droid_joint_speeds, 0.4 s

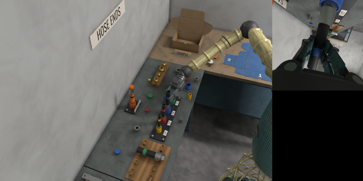R joints 100 74 51 110 10 -32 -120, 680 -286 150, 36 89 -26, -93 38 0, 28. Torso joints 712. Base. Camera 555 838 1388, 20 -66 -72, -97 -25 -4

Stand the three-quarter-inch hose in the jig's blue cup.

[-0.15, -0.04, 0.05, -0.05, 0.09, -0.01, -0.16, 1.00, 0.000, 0.000, 0.000, 0.000]
